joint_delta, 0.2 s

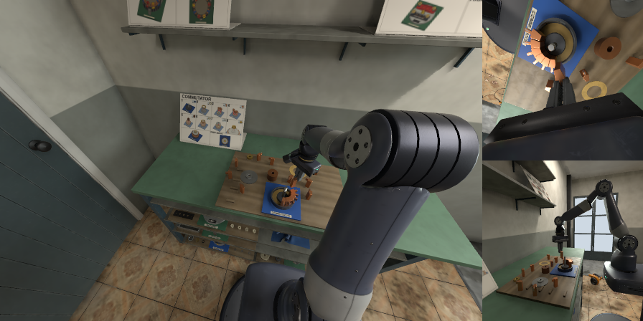R joints -3 29 89 0 62 48, 493 24 142, 0 -1 -100, 71 71 0, 5. Torso joints 513. Base. Camera 20 171 690, 68 15 -72, 22 -98 0

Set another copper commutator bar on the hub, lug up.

R499501503503497504495 B500500500
